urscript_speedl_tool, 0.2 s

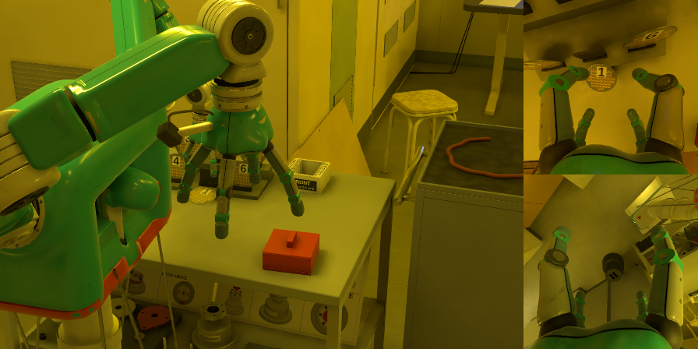R -32 422 830, 0 100 0, 25 0 97, 126, tips 0 -73 123, 72 0 123, 0 72 123, -72 0 123. L -143 794 1772, 4 99 13, 96 -8 27, 79, tips 0 47 123, 47 0 123, 0 -46 123, -47 0 123. Base. Camera 1777, 0 42 91, 100 1 0

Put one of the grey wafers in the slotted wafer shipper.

speedl(in_tool([0.000, 0.000, 0.000, 0.00, 0.00, 0.00]), a=5) # right
rq_move(0) # right
set_thumb([0.000, 0.000, 0.000]) # right
set_index([0.000, 0.000, 0.000]) # right
set_middle([0.000, 0.000, 0.000]) # right
set_ring([0.000, 0.000, 0.000]) # right
speedl(in_tool([0.008, -0.123, 0.110, -0.03, 0.05, 0.08]), a=5) # left
rq_move(94) # left
set_thumb([0.000, 0.000, 0.000]) # left
set_index([0.000, 0.000, 0.000]) # left
set_middle([0.000, 0.000, 0.000]) # left
set_ring([0.000, 0.000, 0.000]) # left
set_base([0.000, 0.000, 0.00])
